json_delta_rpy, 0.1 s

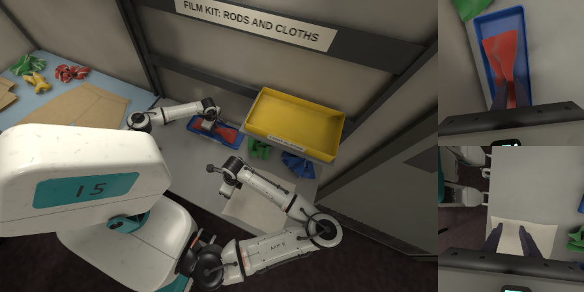R 329 -186 112, 0 0 -100, 100 -1 0, 46. L 638 46 31, 17 0 -98, -98 1 -17, 17. Base. Camera 77 -259 973, 44 22 -87, 43 -90 -1

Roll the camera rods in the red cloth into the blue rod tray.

{"left": {"grip": 0.07}}
